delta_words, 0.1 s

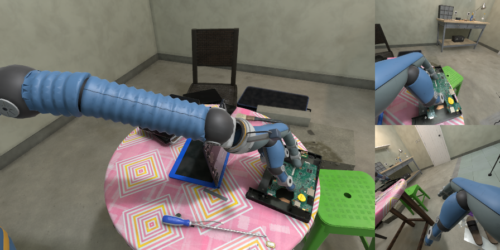R -116 702 28, 28 57 77, 93 4 -36, 154, tips 26 -17 196, 37 167 199, 7 168 200, -22 168 194. L 264 536 431, 49 83 -28, -50 0 -86, 40, tips 26 -32 198, 27 -124 200, 11 -72 102, -19 -69 90. Camera 1298, -5 62 78, 100 7 0

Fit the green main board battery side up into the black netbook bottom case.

R right 0 tipaway 0 L down 2 away 1 tipaway 0 close 15t501486498i501513498m500500500r500500500
